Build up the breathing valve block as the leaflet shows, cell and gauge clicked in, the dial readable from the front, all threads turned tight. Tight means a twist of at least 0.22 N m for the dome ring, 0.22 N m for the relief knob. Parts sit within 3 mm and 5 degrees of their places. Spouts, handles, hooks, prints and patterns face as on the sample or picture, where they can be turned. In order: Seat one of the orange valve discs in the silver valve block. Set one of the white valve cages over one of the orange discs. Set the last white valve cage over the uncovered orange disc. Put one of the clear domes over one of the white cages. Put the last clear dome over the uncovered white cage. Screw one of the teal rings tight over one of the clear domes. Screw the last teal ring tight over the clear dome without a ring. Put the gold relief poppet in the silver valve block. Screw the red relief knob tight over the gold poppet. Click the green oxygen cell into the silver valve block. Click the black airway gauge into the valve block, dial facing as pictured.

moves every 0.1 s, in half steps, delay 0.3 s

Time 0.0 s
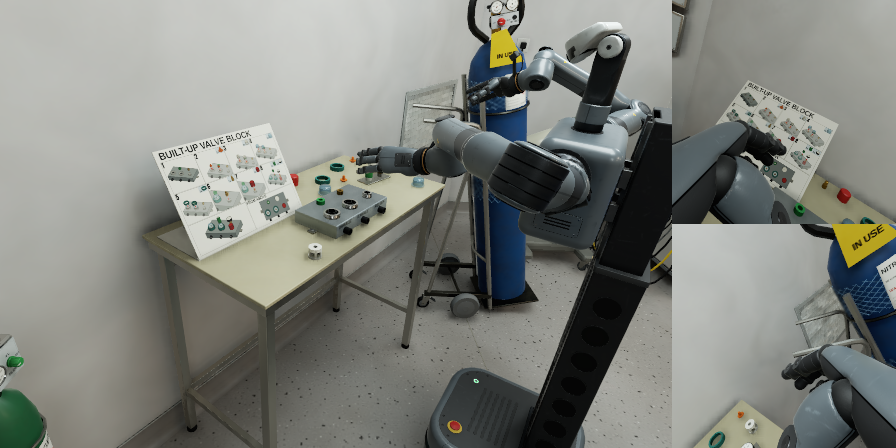C528 R619571629417554515521505598096t517487622i529606624m506607625r482607621e736575595 L535597528481548586598511516096t517513622i529394624m506393625r482393621e575558406

hold
R500496500 L500496500
R500488500e500488500 L500488500e500488500
R500476500e500474498 L500476500e500474500
R500466500e500464500 L500466500e500464500
R500456500e498462501 L500456500e500464498
R500450500e497460503 L500450500e501466496
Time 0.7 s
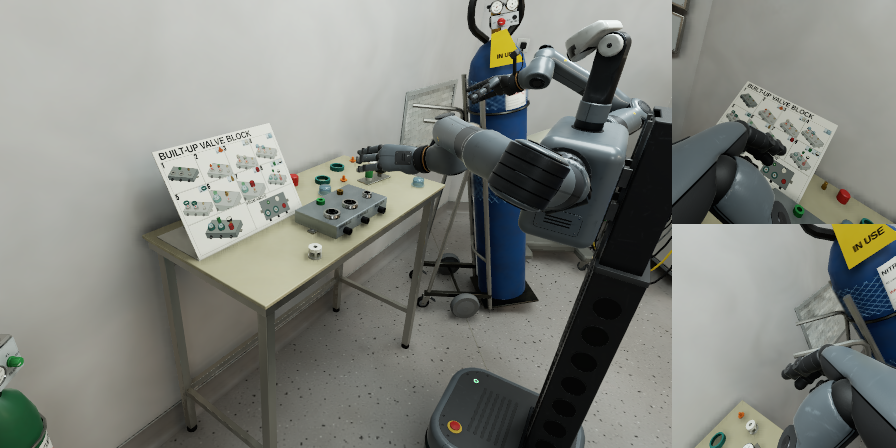C528 R619568629417554515520505598096t517487622i529606624m506607625r482607621e736572595 L535595528481548586598511516096t517513622i529394624m506393625r482393621e575555406

R500454500e500460502 L500456498e501464496
R500456500e500458500 L500456500e500458498
R500458500e500460500 L500458500e500458500
R500462500e500460498 L500462500e500458500
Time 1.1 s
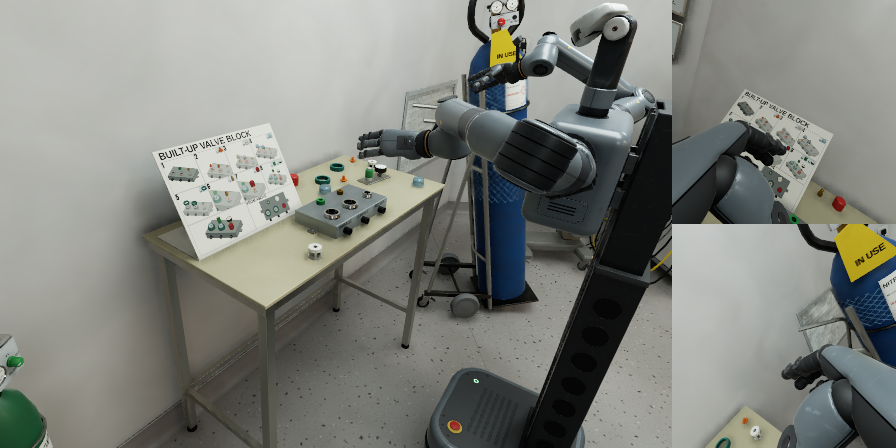C528 R619559629417554515521505598096t517487622i529606624m506607625r482607621e736566596 L535586528481548586598511516096t517513622i529394624m506393625r482393621e575550405

R500462500e500460498 L500462500e500460500
R500464500e500462498 L500462500e500460500
R500462498e500462500 L500460500e500462500
R500462498e500462500 L500462500e500462500
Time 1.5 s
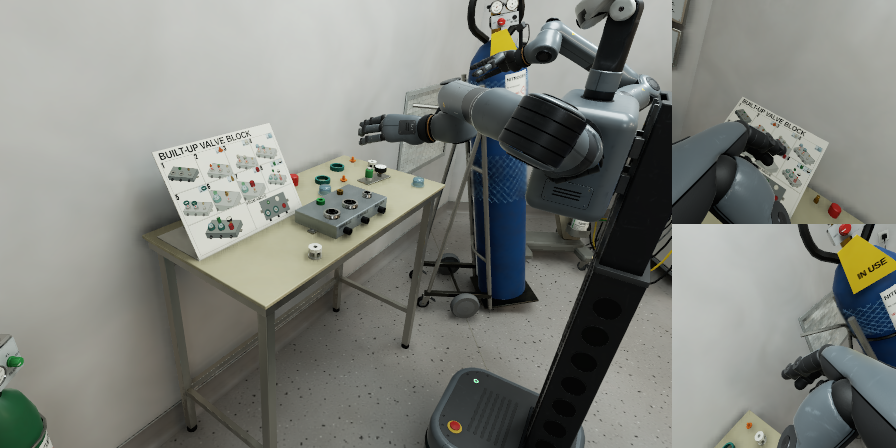C528 R619549629417554515521505598096t517487622i529606624m506607625r482607621e736554596 L535576528481548586598511516096t517513622i529394624m506393625r482393621e575538405

R500462500e500462500 L500462500e500462500
R500462500e500462500 L500462500e500462500
R500462500e500462500 L500464500e500462500
R500464500e500464500 L500466500e500462500
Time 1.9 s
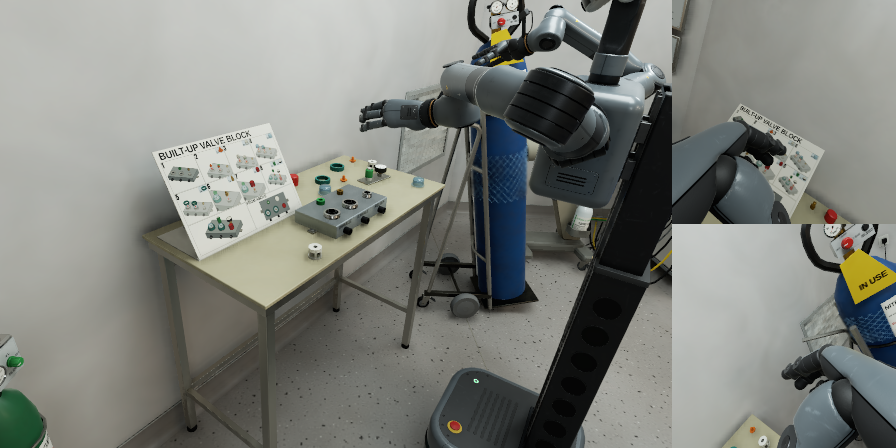C528 R619541628417554515521505598096t517487622i529606624m506607625r482607621e736546596 L535567528481548586598511516096t517513622i529394624m506393625r482393621e575530405

R500466500e500464500 L500466500e500462500
R500464500e500464500 L500462500e500464500
R500464500e500464500 L500462500e500464500
R500468500e502464499 L500470500e498462501
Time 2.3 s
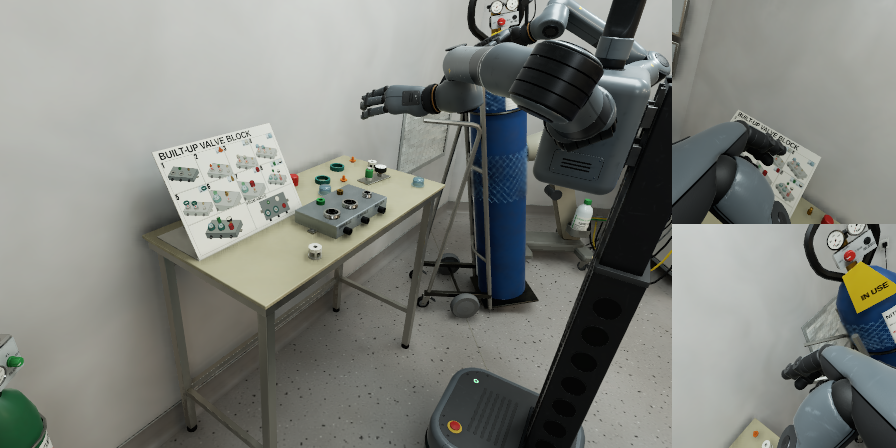C528 R619534629417554515521505598096t517487622i529606624m506607625r482607621e736540596 L535560528481548586598511516096t517513622i529394624m506393625r482393621e575524405

R500480500e503470495 L500482500e497464503
L500492500e498480501
Le500496500
L500498500
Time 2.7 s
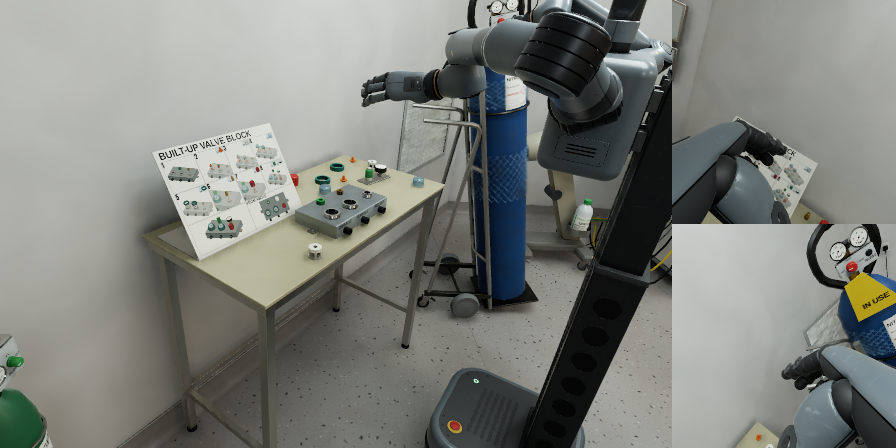C528 R619526628417554514520505598096t517487622i529606624m506607625r482607621e736530595 L535553528481548586598511516096t517513622i529394623m506393625r482393621e575513406

hold
hold
B501500501
B509500505
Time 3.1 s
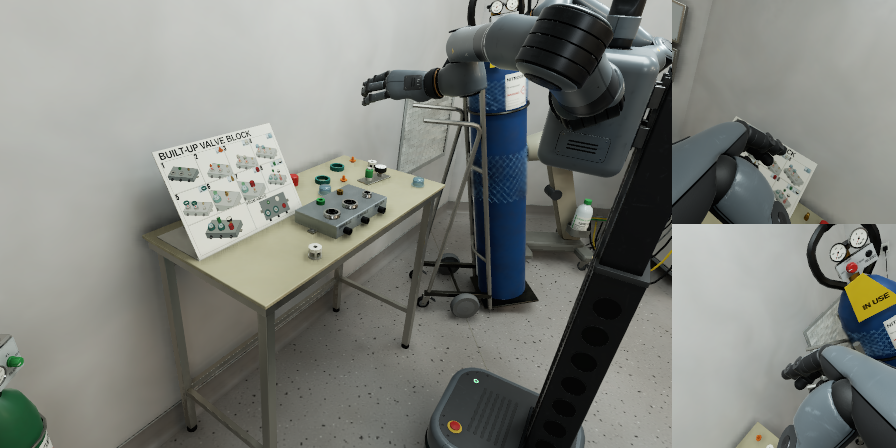C528 R619526629417554515521505598096t517487622i529606624m506607625r482607621e736530595 L535553528481548586598511516096t517513622i529394623m506393625r482393621e575513406

B523500512
B537501521
B548501528
B556502531
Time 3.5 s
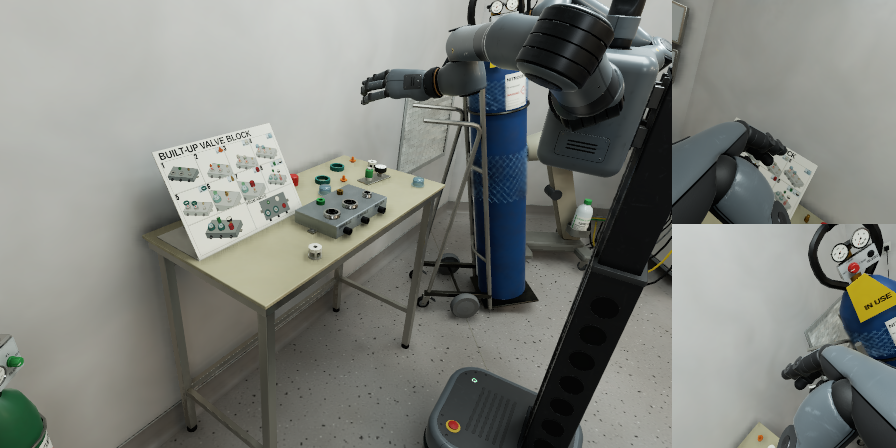C528 R617526629417553514520505598096t517487622i529606624m506607625r482607621e735530596 L534552528480548586598511517096t517513622i529394624m506393625r482393621e574513406

L491504502 B559502531
B556502530
R505496495 B549501525
B539501520
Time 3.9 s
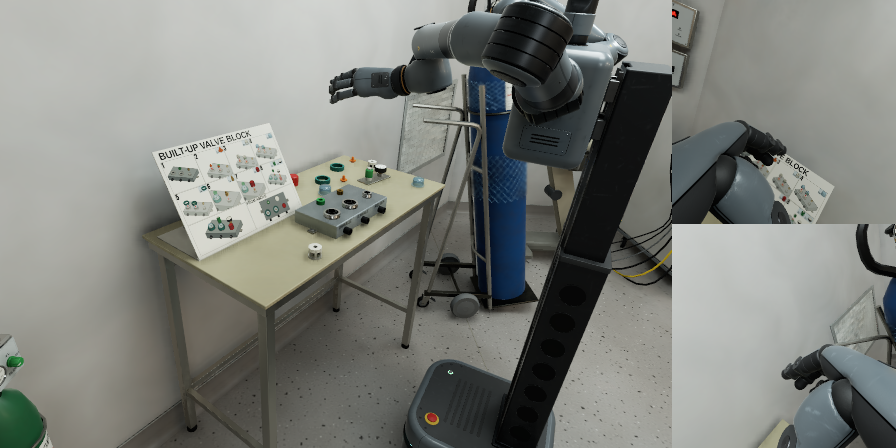C528 R580527638416554505510505599096t517487622i529606623m506607625r482607621e701530616 L508553529472548583596511526096t517513622i529394623m506393625r482393621e561513411

B526500514
B512500506
hold
L511494497
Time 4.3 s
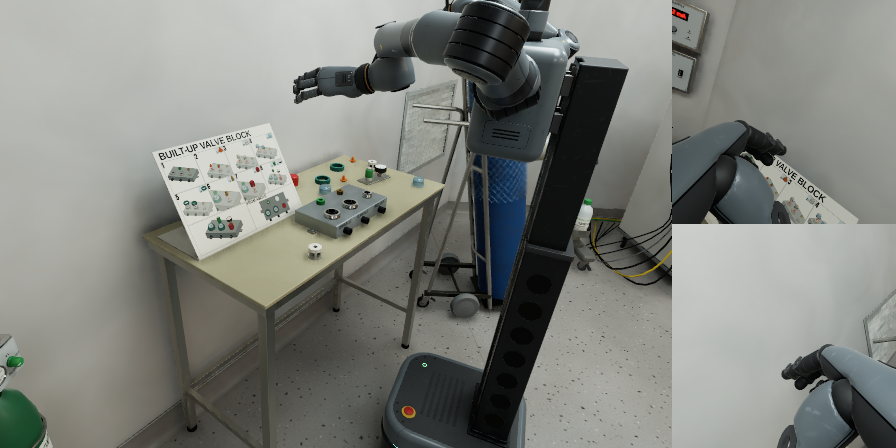C528 R555527641416554500503505600096t517487622i529606623m506607625r482607621e678530628 L490553527467548581594511532096t517513622i529394623m506393625r482393621e552513413

hold
R500500500
hold
hold
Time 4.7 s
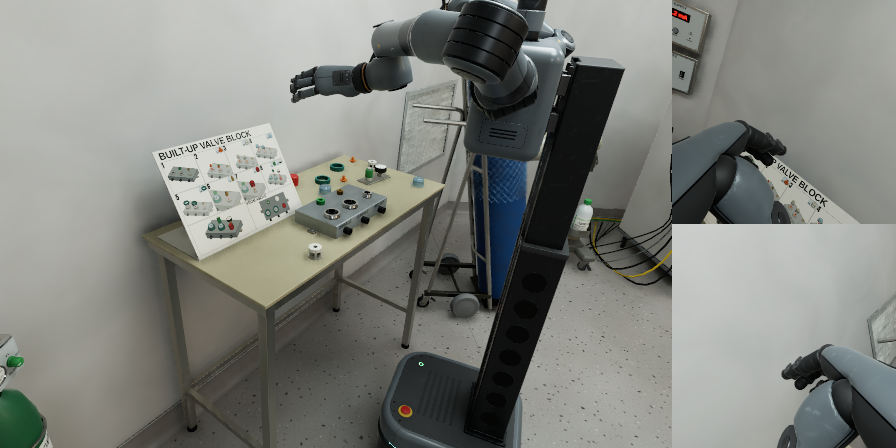C528 R557526641416554500503505600096t517487622i529606623m506607625r482607621e678530628 L492552527466548581594511532096t517513622i529394623m506393625r482393621e551513414

hold
hold
hold
Rm500495500r500499500
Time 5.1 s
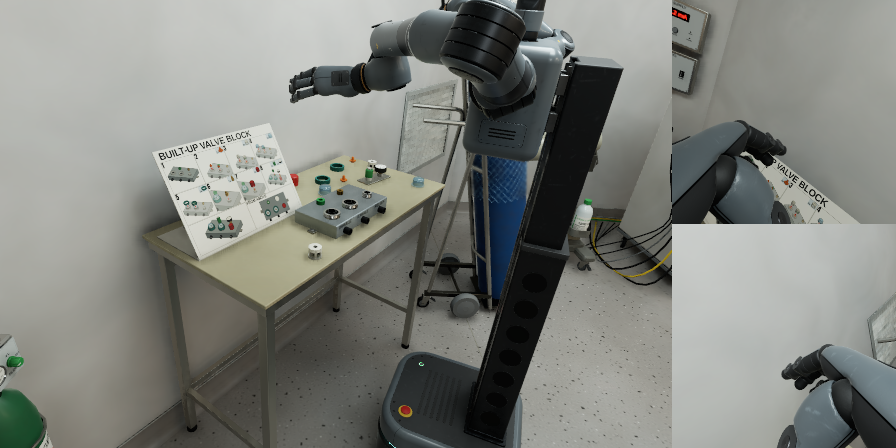C528 R556526641416554500503505600096t517487622i529606623m506607625r482607621e678530628 L490553527467548581594511532096t517513622i529394623m506393625r482393621e551513414

Rm500471496r502482501
Rm500447478r504452490
Ri500499500m500447461r505438462
Rm500467456r503455450
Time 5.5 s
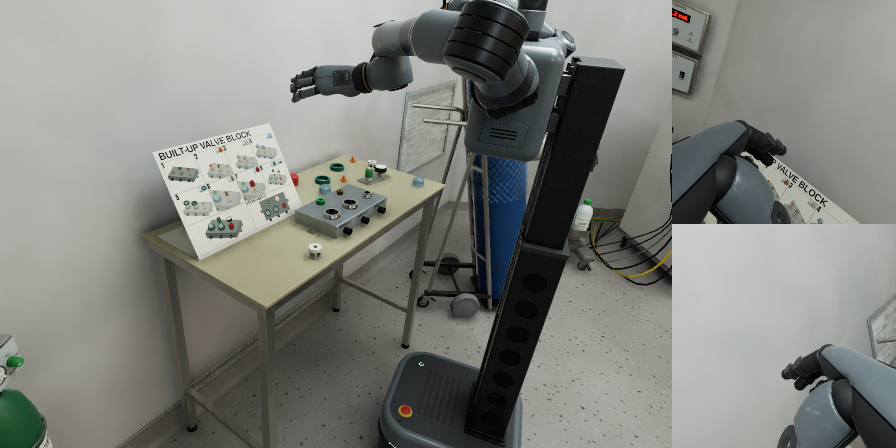C528 R556526641416554500503505600096t517487622i529606623m506598624r482602622e678530628 L491552527466548581594511532096t517513622i529394623m506393625r482393621e551513414

hold
Rr500497480
Rm500499496r500500492
Rr500500495
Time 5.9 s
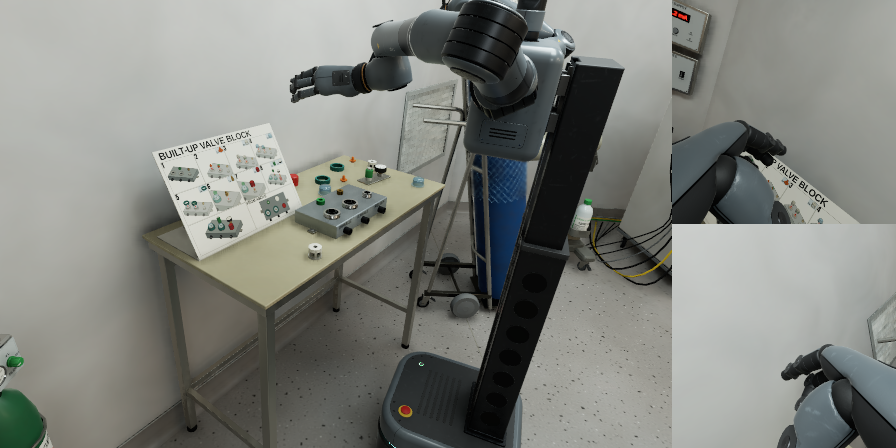C528 R556526641416554500503505600071t517487622i529605624m506545579r487541575e678530628 L491552527466548581594511532096t517513622i529394623m506393625r482393621e551513414

R499500498498500501500
R496502493490498508500
R489506487478496515500
R484506480464496522500
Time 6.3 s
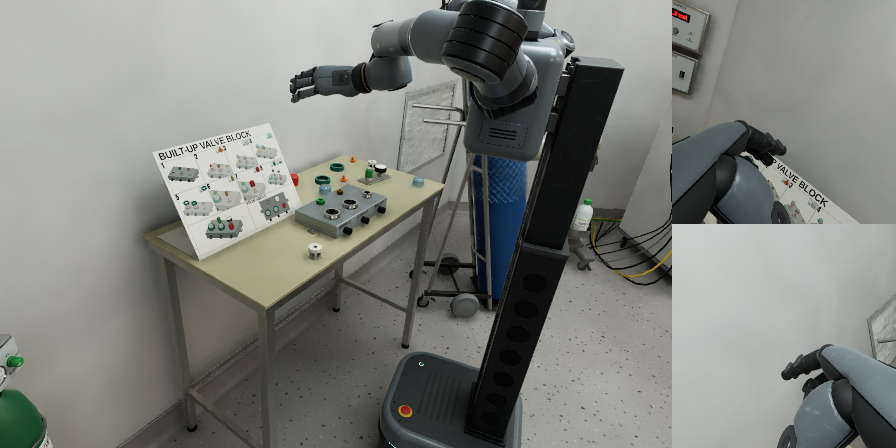C528 R556526641416554500503506600071t517487622i529605624m506544575r487541567e678530628 L491553527466548581594511532096t517513622i529394623m506393625r482393621e551513414

R479504474452494529500
R475498469437494538500
R473490467423496545500
R474478471410498550500
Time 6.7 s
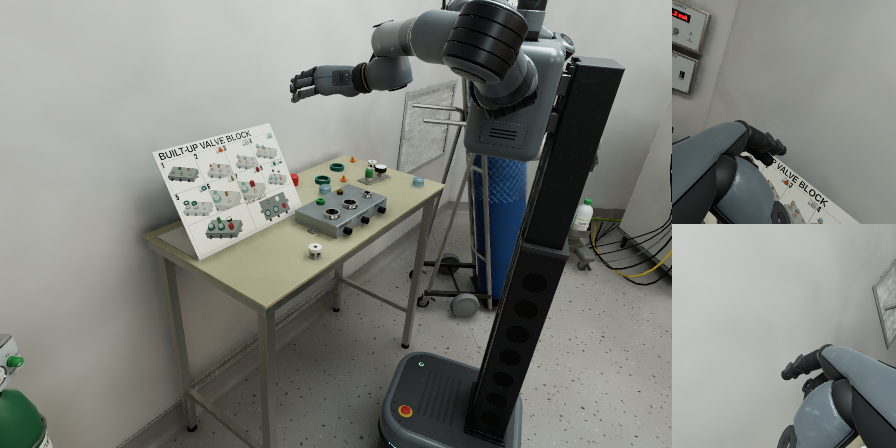C528 R553527637410541488499526597071t517487622i529605624m506544575r487541567e678532628 L491552527466548581594511532096t517513622i529394623m506393625r482393621e551513414

R478468480394498555500
R483458494379500559500
R488452516364502560500
R494454542351502561500
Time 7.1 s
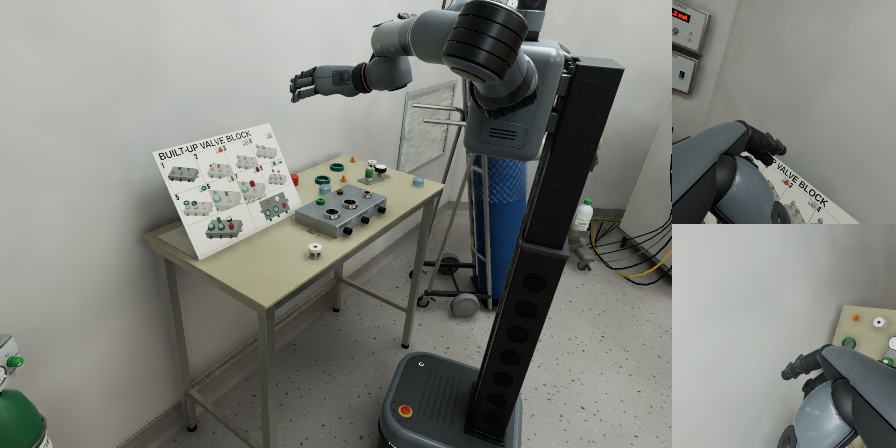C528 R547522630404494474478574563071t517487622i529605624m506544575r487541567e678540628 L491552527466548581594511532096t517513622i529394623m506393625r482393621e551513414

R498468567341504560500
R498494592334504558500
R498528609328502557500
R491566615324502554500
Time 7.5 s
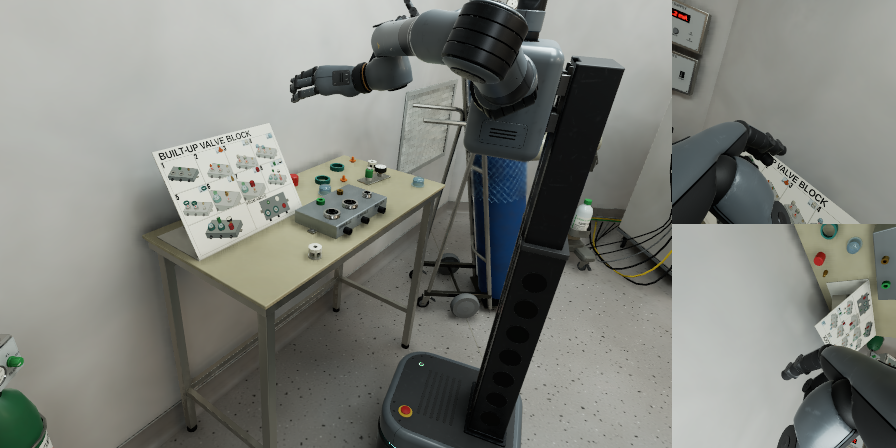C528 R545510639423441524437568463071t517487622i529605624m506544575r487541567e676556627 L491552527466548581594511532096t517513622i529394623m506393625r482393621e551513414

R480608608323504550500
R469648587325508544500
R459680558328512538500e455564489
R448702527334516530500e449562488
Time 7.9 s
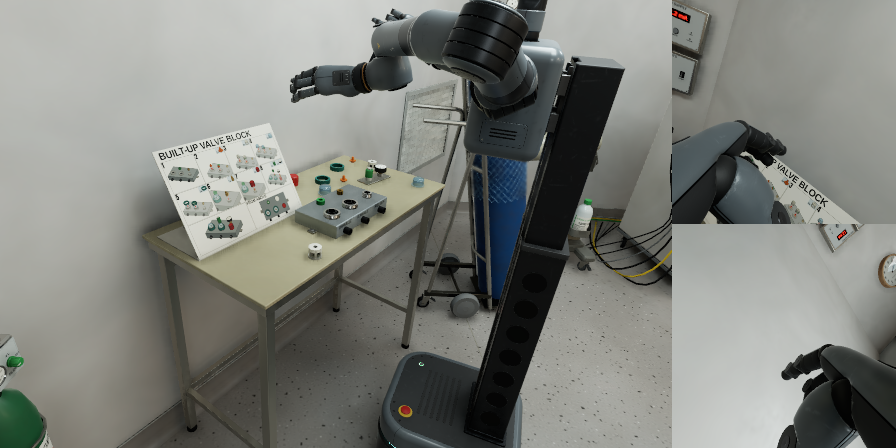C528 R543525665440492580429461442071t517487622i529605624m506544575r487541567e669570626 L491552527466548581594511532096t517513622i529394623m506393625r482393621e551513414

R442714492342522521500e440564485
R436716460353526514500e431566479
R428704431369526505500e422566473
R426672416391524498500e417560470
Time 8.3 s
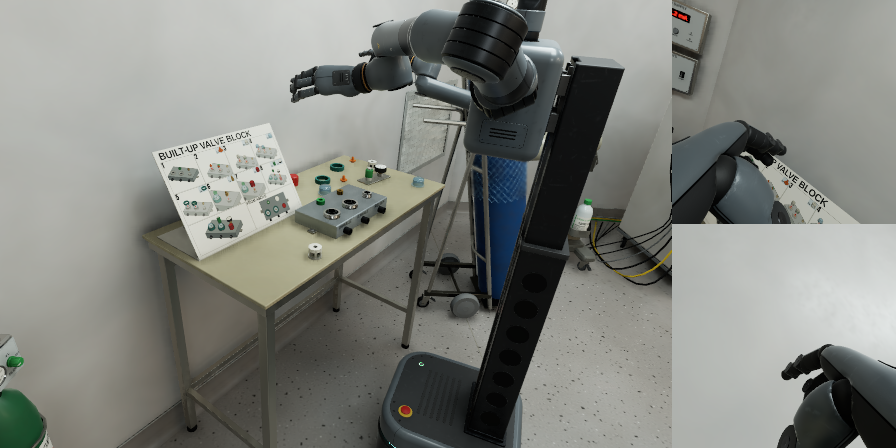C528 R534564671441560553441422522071t517487622i529605624m506544575r487541567e661581624 L491552527466548581594511532096t517513622i529394623m506393625r482393621e551513414

R429632411415518494500
R437598413434512490500
R444574416449508490500
R455554423461504493500
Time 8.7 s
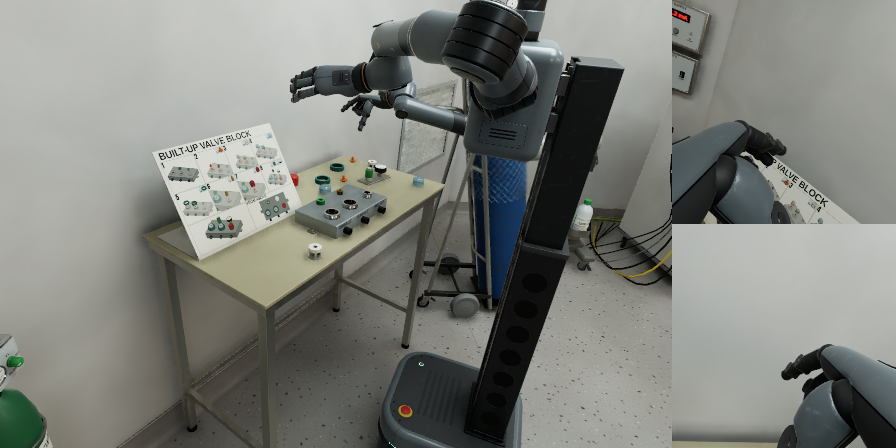C528 R516609651444582489454481587071t517487622i529605624m506544575r487541567e640598615 L491553527466548581594511532096t517513622i529394623m506393625r482393621e551513414

R466538436471502493500e463512483
R476524455481502495500e473504491
R487512476490500498500
hold
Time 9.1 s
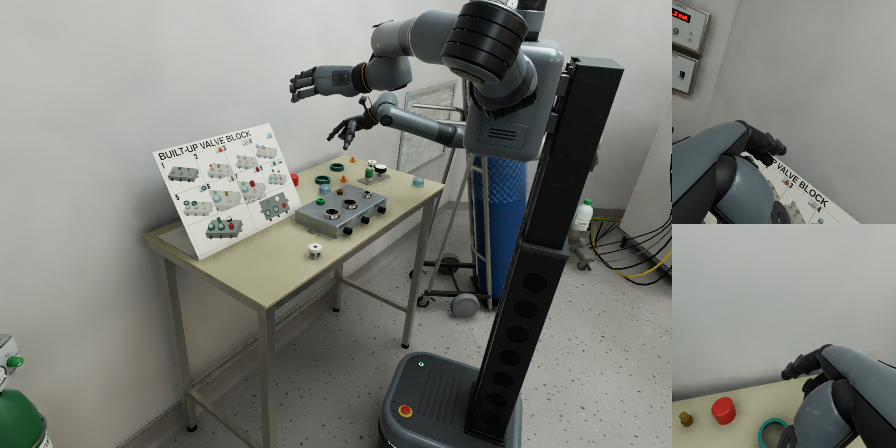C528 R506622633449578465457512590071t517487622i529605624m506544575r487541567e628603610 L491552527466548581594511532096t517513622i529394623m506393625r482393621e551513414

R500500500500500500500
hold
hold
R502492500t500503501i499492502
R505486503t500508502i499486502
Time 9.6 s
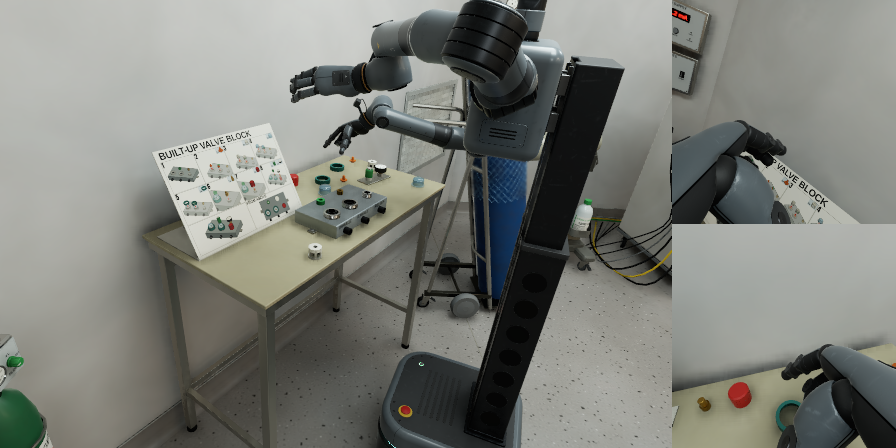C528 R504624629449577461458517589071t517487622i529605624m506544575r487541567e627604609 L491552527466548581594511532096t517513622i529394623m506393625r482393621e551513414

R508486508t500512502i499485501
R513490513t500510501i499489500
R518502521t500511500i499490500
R522520526t500510500i499489500
